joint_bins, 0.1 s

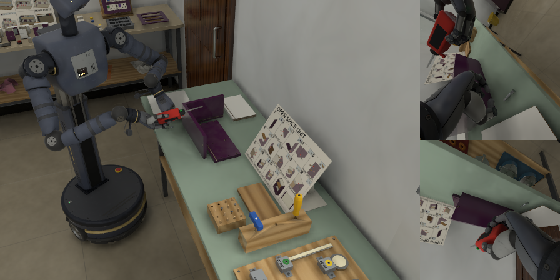R joints 36 17 -50 103 -134 46 12, 562 104 1048, 63 75 20, -10 33 -94, 27, tips 15 26 124, 23 62 124, 1 74 126, -12 72 121, -28 65 109. L joints 11 50 -36 132 14 -76 19, 442 234 920, 19 33 -92, -88 47 -1, 8, tips 17 -30 107, 18 -64 108, 7 -43 73, -10 -40 65, -22 -40 56. Torso joints 764. Base. Camera 1642 -880 2086, -50 60 -63, 76 65 1

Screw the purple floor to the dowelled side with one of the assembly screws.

122 139 130 140 132 130 128 33 128 128 128 128 128 128 128 128 128 128 128 128 128 128 128 127 131 133 124 145 135 129 21 128 128 128 128 128 128 128 128 128 128 128 128 128 128 128 128 128 128 128
